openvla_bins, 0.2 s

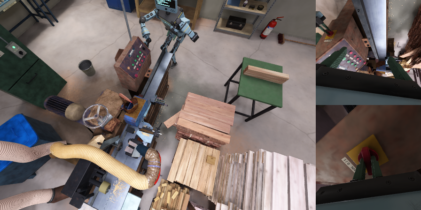R -225 -867 2056, -36 85 -38, 35 50 79, 16. L 173 -930 1801, -43 71 56, 68 66 -31, 110. Base. Camera 1614, -2 -41 -91

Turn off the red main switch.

128 128 128 144 89 147 0 128 128 128 128 128 128 255 128 128 128
